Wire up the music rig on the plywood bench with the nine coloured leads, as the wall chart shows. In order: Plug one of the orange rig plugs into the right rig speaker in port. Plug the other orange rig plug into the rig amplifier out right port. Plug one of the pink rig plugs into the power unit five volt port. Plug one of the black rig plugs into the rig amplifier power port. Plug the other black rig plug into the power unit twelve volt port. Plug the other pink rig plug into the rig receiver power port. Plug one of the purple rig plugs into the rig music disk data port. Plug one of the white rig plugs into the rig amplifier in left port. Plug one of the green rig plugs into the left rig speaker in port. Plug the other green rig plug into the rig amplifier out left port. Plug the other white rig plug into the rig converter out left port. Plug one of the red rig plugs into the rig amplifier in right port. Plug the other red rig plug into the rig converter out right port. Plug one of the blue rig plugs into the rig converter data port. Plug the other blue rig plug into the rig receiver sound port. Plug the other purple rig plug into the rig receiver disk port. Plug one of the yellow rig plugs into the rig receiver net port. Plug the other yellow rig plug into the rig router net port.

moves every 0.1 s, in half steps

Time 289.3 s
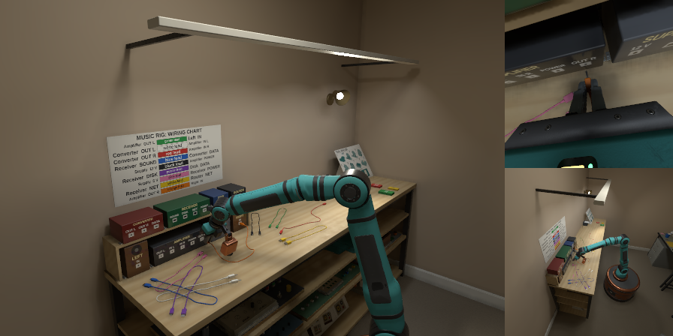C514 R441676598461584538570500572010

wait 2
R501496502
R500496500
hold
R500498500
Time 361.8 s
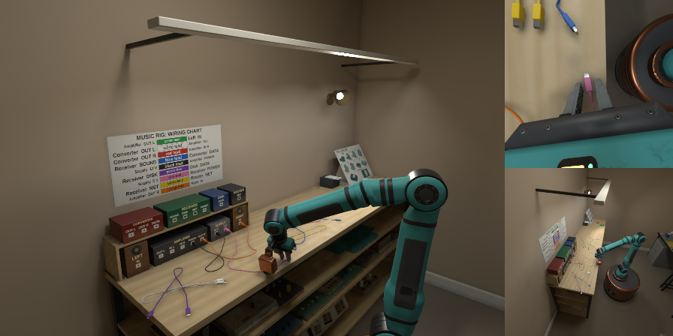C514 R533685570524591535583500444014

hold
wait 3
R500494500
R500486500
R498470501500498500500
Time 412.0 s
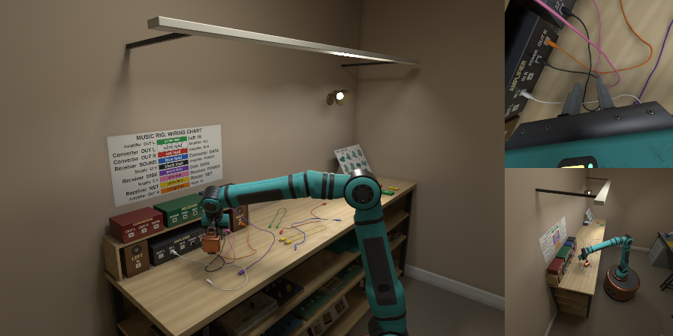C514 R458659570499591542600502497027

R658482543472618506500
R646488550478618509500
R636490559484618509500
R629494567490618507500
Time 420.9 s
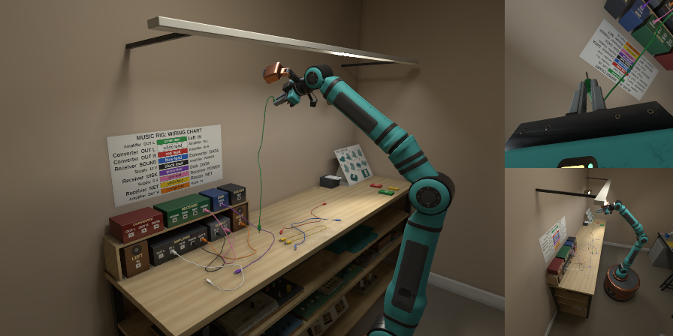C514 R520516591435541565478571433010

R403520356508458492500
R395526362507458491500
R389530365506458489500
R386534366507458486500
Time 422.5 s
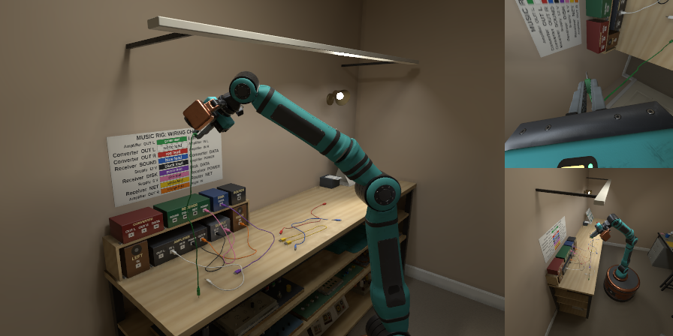C514 R449541515430566528561575476010

R419620474540476467500
R426642490541474465500
R429656507542474462500
R433660516544472459500
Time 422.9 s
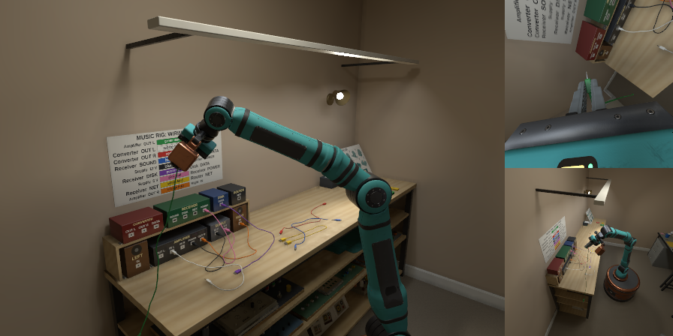C514 R436564514440572535577564503010

R436662523544470459500
R436664528541468458500
R437664531536466458500
R437662531534462457500
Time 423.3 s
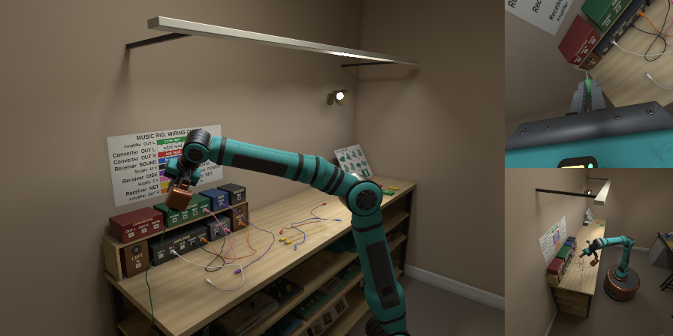C514 R424592518450576542586540531010

R435664530530460459500
R435662530526458460500
R434662528520456465500
R433662527517456469500
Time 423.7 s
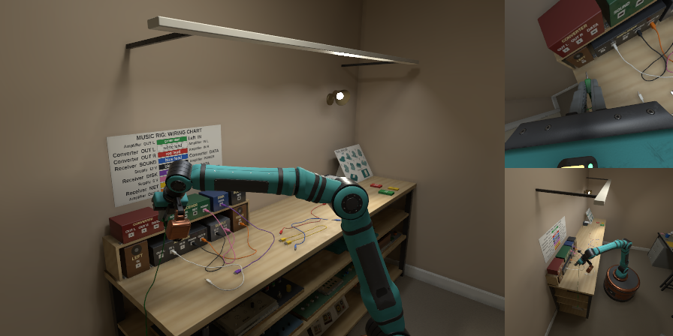C514 R414616523457580543583517553010

R433662527511460476500
R434662528509468481500
R430664530505476487500
R427664533502486490500
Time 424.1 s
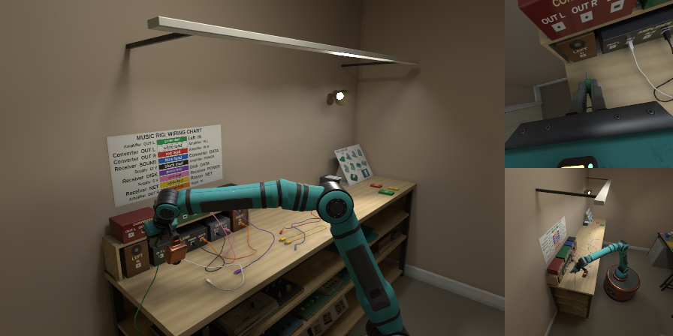C514 R401647528459583539571502570010

R424658541501492493500
R426646545
R435618546
R446586543
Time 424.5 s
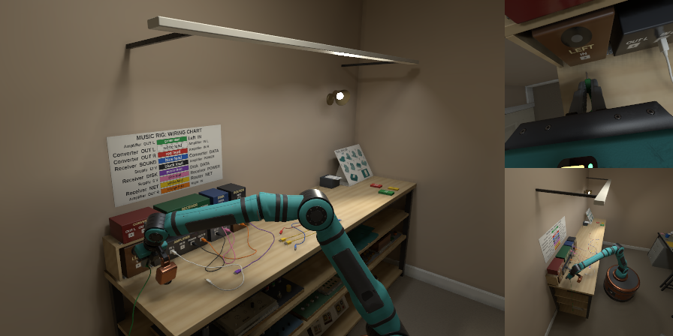C514 R390669535461584538569500572010

R462552534
R475528524
R487510514500500500500
hold
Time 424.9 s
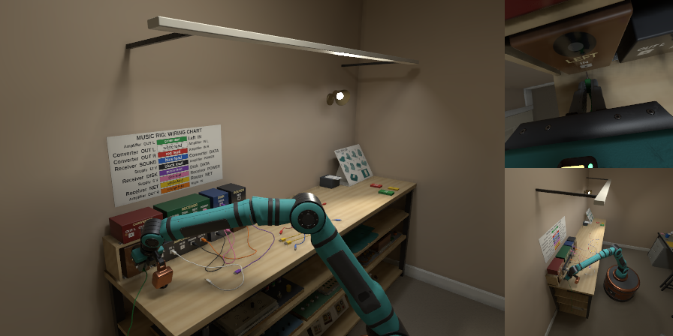C514 R384676540461584538569500572010

R498498505
hold
R501496502
hold
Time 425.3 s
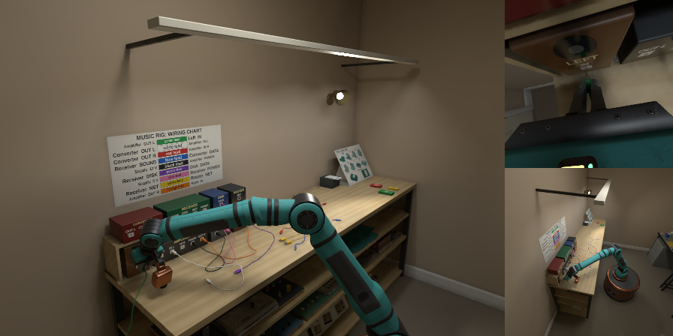C514 R384676540461584538570500572010

hold
hold
hold
R505496502
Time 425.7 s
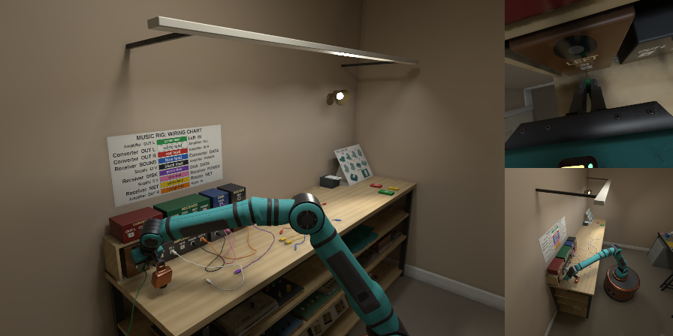C514 R384676540461584538570500572010

hold
hold
R503496503
hold
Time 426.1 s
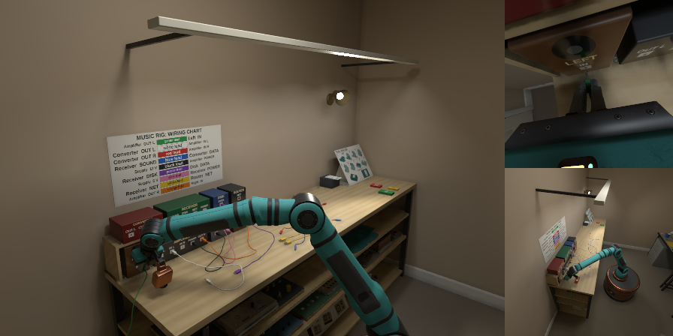C514 R384676540461584538570500572010

hold
hold
hold
hold
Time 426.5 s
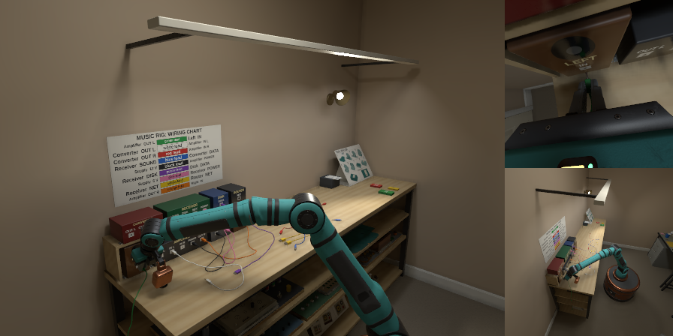C514 R384676540461584538570500572010

hold
hold
hold
hold
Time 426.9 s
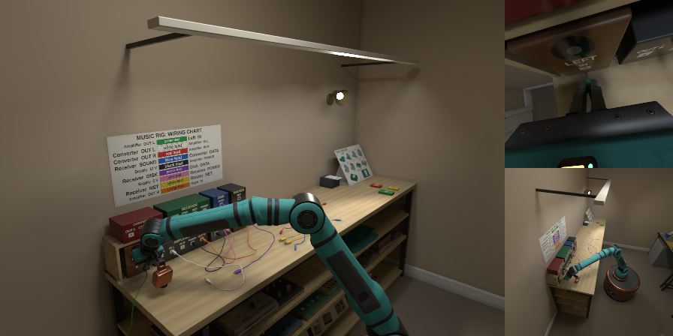C514 R384676540461584538570500572010

hold
hold
hold
hold
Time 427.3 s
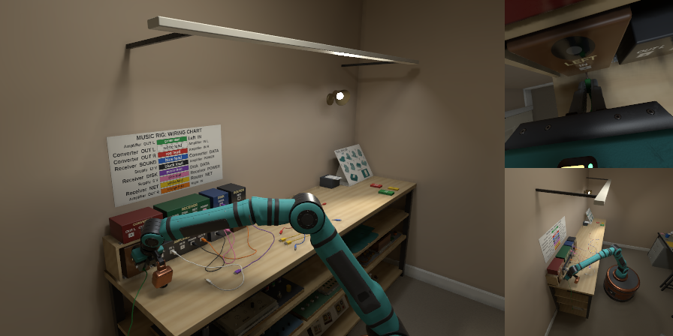C514 R384676540461584538570500572010

hold
hold
hold
R501496502
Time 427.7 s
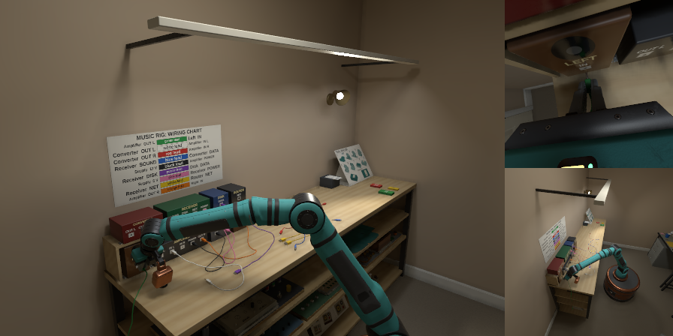C514 R384676540461584538570500572010

R499496503
R494496507
R491498510
R490498513
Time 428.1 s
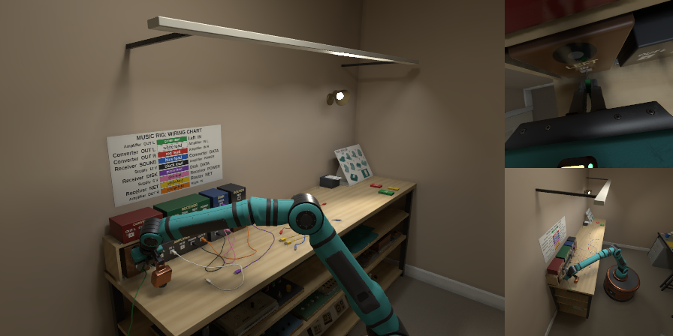C514 R383676541461584538570500572010

R488496514
R488496514
R487494514
R485494515
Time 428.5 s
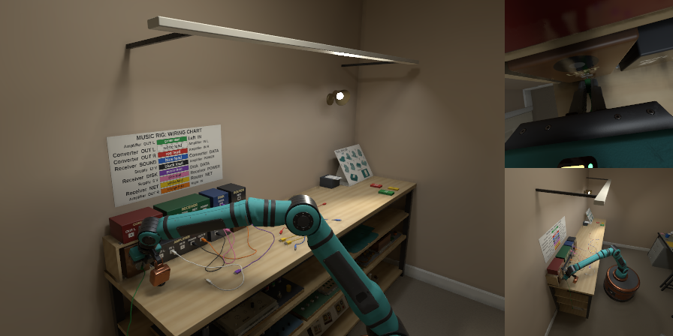C514 R381677543462585537570500572010

R485494515
R487494514
hold
R496496506
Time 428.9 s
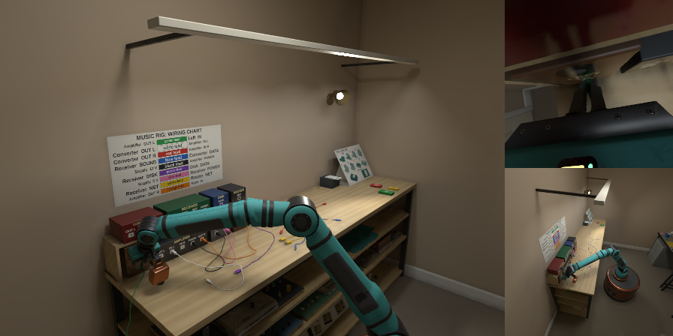C514 R380677544463585537570500572010

R499496503
R502496499
R504496498
R506494498
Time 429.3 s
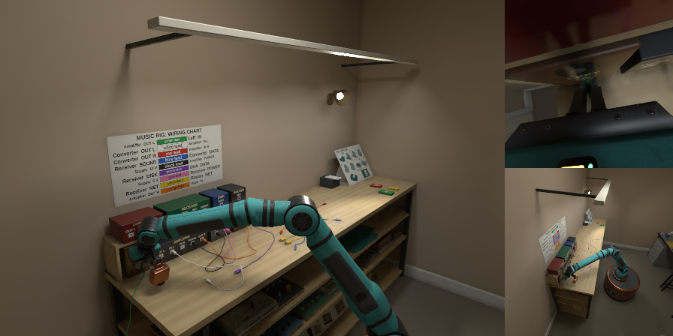C514 R380677544461584537569500572010

R504494498501500502500
hold
hold
hold
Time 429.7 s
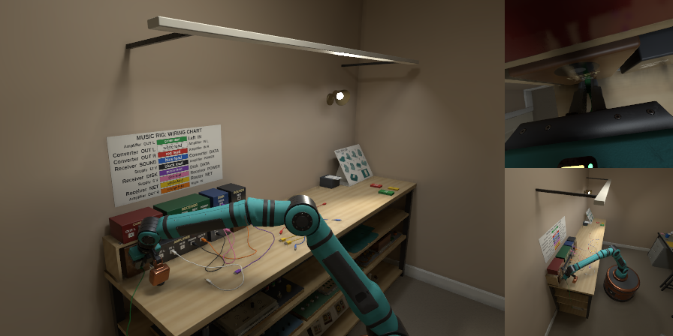C514 R380677544461584537569500572010

hold
hold
hold
hold
hold
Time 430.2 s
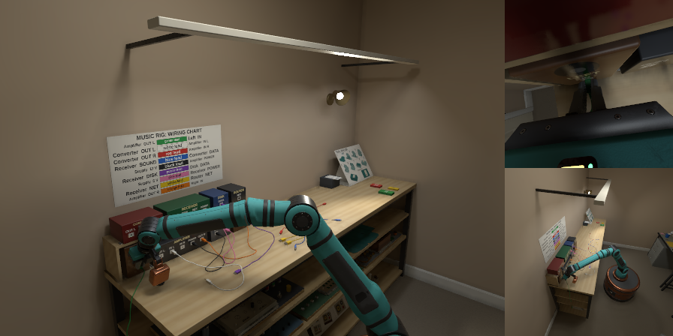C514 R380677544461584538570500572010

hold
R504494498500500500513
hold
hold
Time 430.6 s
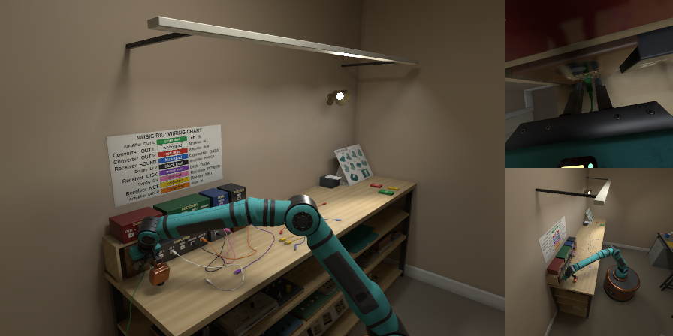C514 R381676544461584538570500572023

R503498501
hold
hold
hold
R502496499500500500477
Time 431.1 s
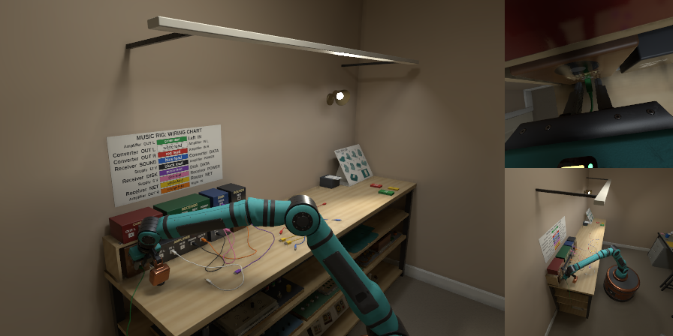C514 R381676544461584538569500572023

hold
hold
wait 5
R504498498
R507498497
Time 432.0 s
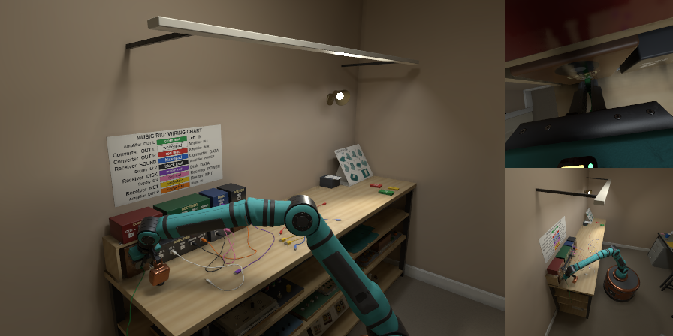C514 R381676544461584538570500572010

R512498493
R518496486
R524496481
R527496477
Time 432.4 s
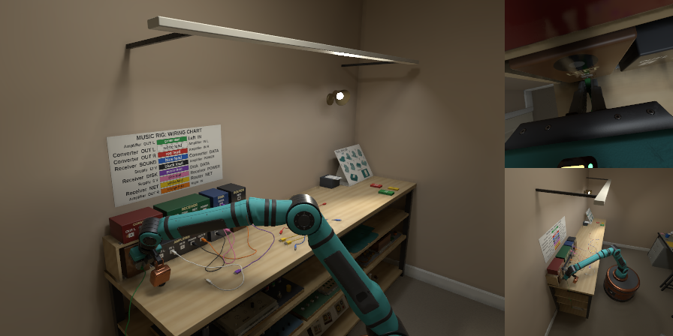C514 R382676542461584538569500572010

R524496481
R519498488
R514498492
hold
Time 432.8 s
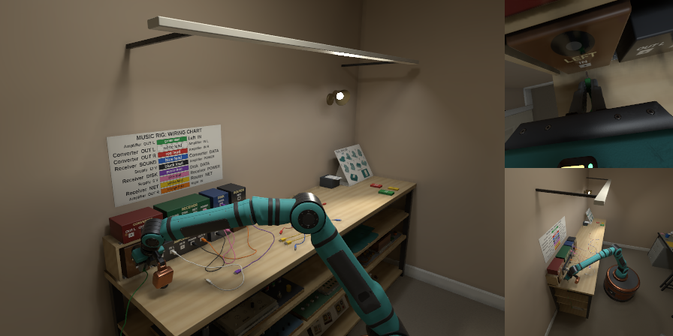C514 R385676539461584538569500572010

R507496497
hold
hold
hold
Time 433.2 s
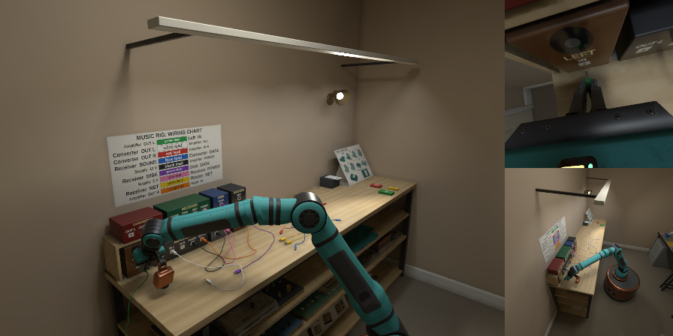C514 R386676539461584538570500572010

hold
hold
hold
R502492499
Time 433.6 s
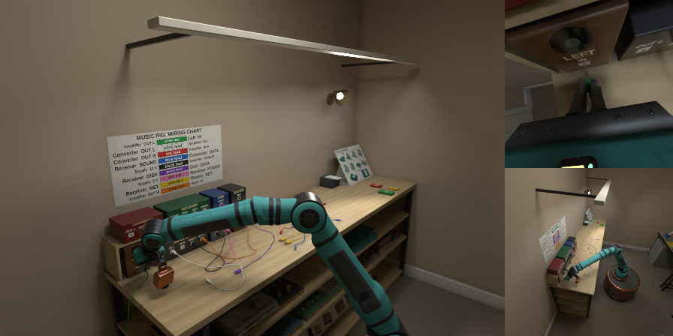C514 R386676539461584538570500572010

R502486499
R503468497
R505450491499500503500
R506424478494500502500
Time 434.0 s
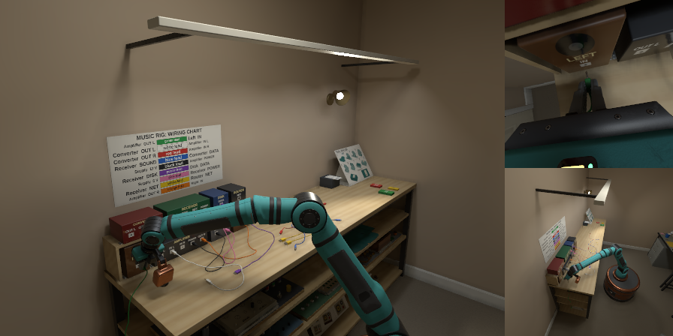C514 R386673538461584537570500572010

R508404464490500502500
R510386448486498502500
R512374436480498504500
R511366430478496509500
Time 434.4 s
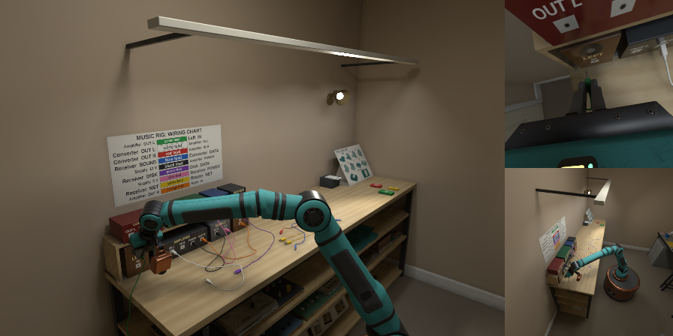C514 R387656531460586531569506572010

R510362428475496513500
R510358426477494517500
R510356426476492521500
R508356427479492522500
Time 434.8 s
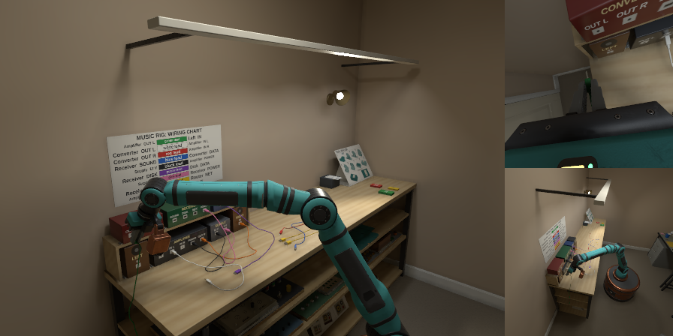C514 R388637520453586520567519572010

R508356431482492523500
R507354440485492520500
R507350451487492521500
R501346467491494534500
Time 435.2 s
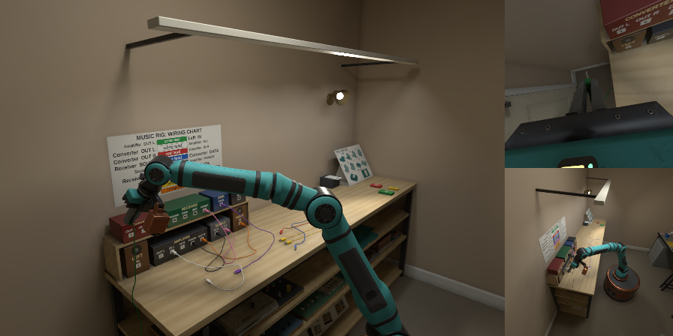C514 R388610508442581509560536572010

R496338480492496553500
R493330490495498570500
R493326494497500580500
R495324498501502582500
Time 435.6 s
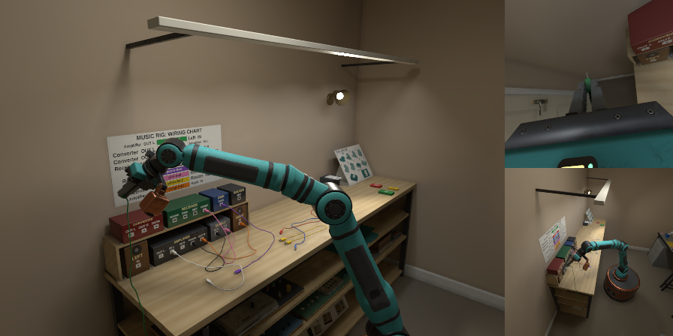C514 R387584506418558506544555571010

R497324497503506584500
R499324498505510576500
R501326497504512570500
R504328498503514558500
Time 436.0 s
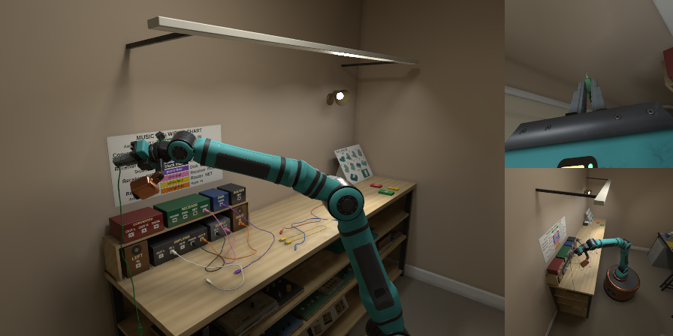C514 R386555505402518511521567571010

R504330500504514544500
R504336500503512532500
R504344498502510521500
R504368498
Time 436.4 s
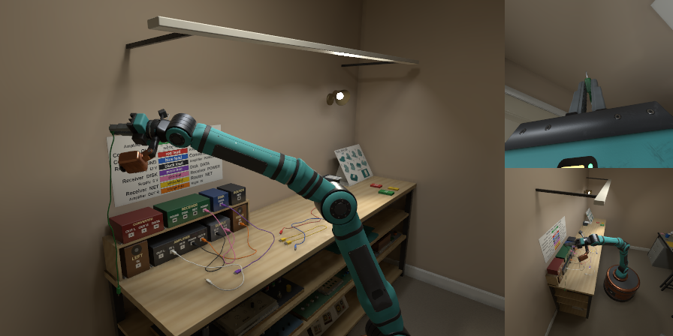C514 R386529505402498518512569571010

R504392500
R504426500
R503454503
R504476500
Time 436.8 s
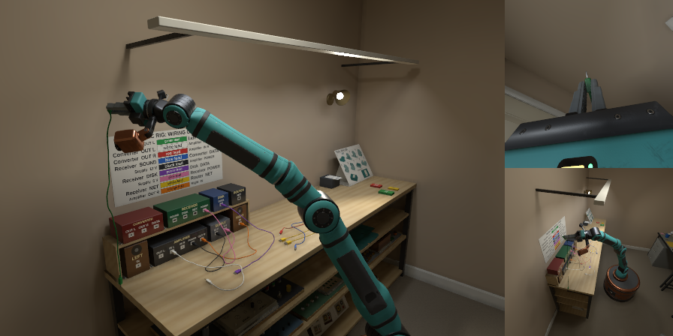C514 R386515505402496520511569571010

hold
hold
hold
hold
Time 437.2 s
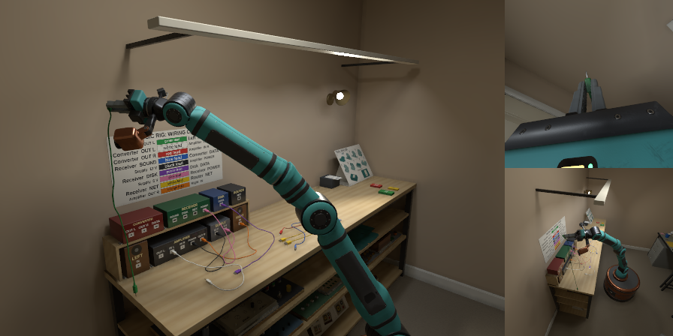C514 R386514505402496520511569571010

hold
hold
hold
hold
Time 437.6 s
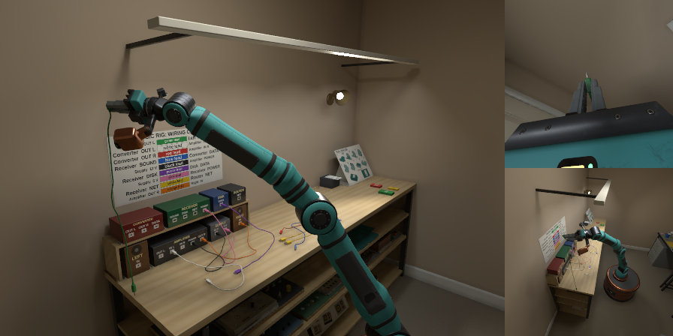C514 R386514505402496520511569571010

hold
hold
hold
hold
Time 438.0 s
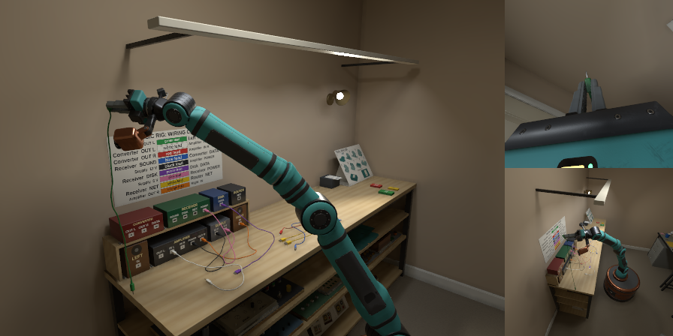C514 R386514505402496520511569571010

hold
R512500502
R525506502499498498500
R554516503499496492500
